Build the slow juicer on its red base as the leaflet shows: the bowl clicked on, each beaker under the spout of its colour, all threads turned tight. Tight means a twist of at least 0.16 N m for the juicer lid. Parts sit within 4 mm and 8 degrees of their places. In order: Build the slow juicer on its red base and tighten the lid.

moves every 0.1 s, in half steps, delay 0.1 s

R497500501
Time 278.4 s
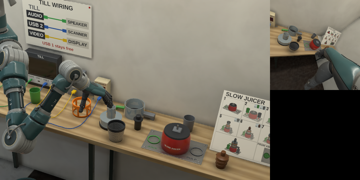C530 R470719585499600499586501551096t515488623i521606624m504606625r487607622l472604602e404729541

R497494501
R499482502e500484500
R499468502e497468501
R497454503e497458501
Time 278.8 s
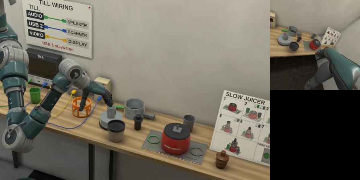C530 R471717585499600500586501551096t515488623i521606624m504606625r487607622l472604602e404727541

R497444503e504452499
R497446501e504452499
R499452502e501456498
R499458502e498460499
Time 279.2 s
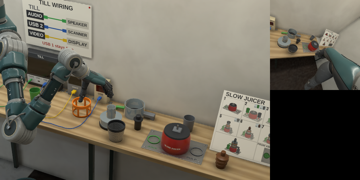C530 R470706585499600500586501551096t515488623i521606624m504606625r487607622l472604602e405717541

R499458502e497460501
R497458501e496460501
R497458501e497460501
R497464501e493464502
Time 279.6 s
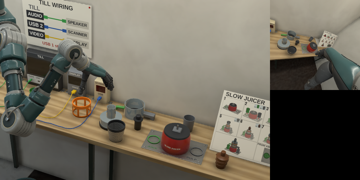C530 R471697585499600500586501551096t515488623i521606624m504606625r487607622l472604602e405708541

R499478502e490474503
hold
hold
hold
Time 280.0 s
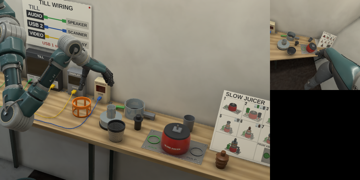C530 R471693585499600499586501551096t515488623i521606624m504606625r487607622l472604602e404702541

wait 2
Rt500499500i500501500
Rt500494498i500507497m500504498r500502499
Rt500486493i500516491m500512493r500508496l500504497
Rt500481488i500518488m500519488r500514491l499511492
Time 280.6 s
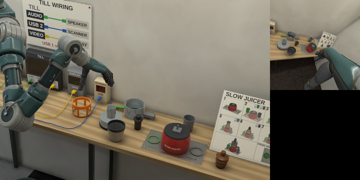C530 R471693585499600500586501551096t515486623i521606624m504607625r487607621l472604602e404702541

Rt501482486i500517487m500518486r500515489l499515488
Rt499490491i500511489m500513490r500515488l498515486
Rt500495494m500506494r500511491
hold
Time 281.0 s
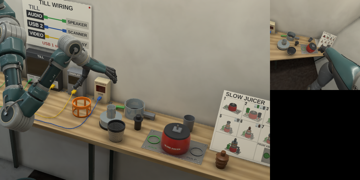C530 R471693585499600500586501551096t515465608i521627610m504628610r487624610l471618591e404702541

Rl499504496
R494502511500496500500t500504505i500494505m500495505r500494505l501494506
R488512527500486500500t500511509i500488510m500489510r500488510l501488510
R483524547501472498500t500512509i500488510m500488510r500488509
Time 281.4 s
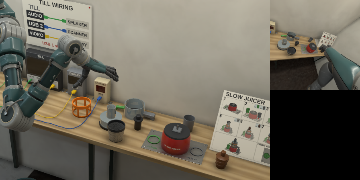C530 R470693586499600500586501552096t515465607i521628608m504629609r487629606l471620589e404702541

R480536567501460498500t500510507i500487509m500487509r500488509l501489508
R475544580500454500500t500506504i500486508m500487508r500488508l501490507
R472548588500450500500t500504502i500486507m500487506r500488506l500490506
R471550590501448498500t500504501i500487504m500487503r500487503l500492504
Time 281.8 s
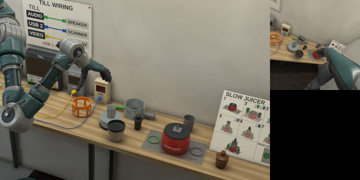C530 R466701599500600499569501572096t515478618i521612621m504613622r487613618l472605602e404705542

R471552590501448498500t500505503i500489502m500488501r500488501l500498501
R472552588503448499500t500508504m500494500r500494500l500499501
R472552588502448501500t500507504i500496500m500494500r500494500
R472554588500450500500t500510503l500498501
